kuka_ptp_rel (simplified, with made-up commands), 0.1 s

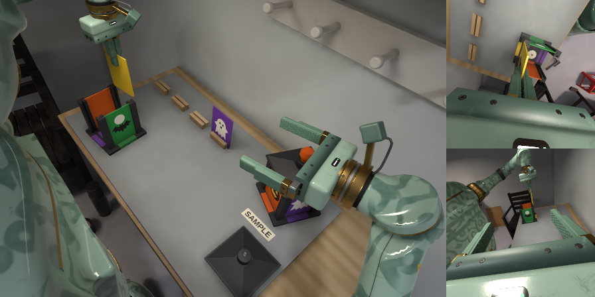R joints 53 36 -17 106 -81 93 -70, 435 -113 353, -19 98 -10, 98 19 -3, 110. L joints 129 77 -103 114 -122 127 -87, 403 388 260, -1 -1 -100, -98 -19 1, 2. Torso joints 299. Base. Camera 162 -286 695, 46 47 -76, 76 -65 6

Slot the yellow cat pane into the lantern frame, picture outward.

R: PTP_REL {A1 -0.02, A2 0.01, A3 0.03, A4 0.11, A5 0.00, A6 -0.04, A7 0.08}
L: PTP_REL {A1 0.23, A2 0.41, A3 0.00, A4 0.33, A5 -0.14, A6 0.16, A7 -1.28}
L: GRIP(0.0)
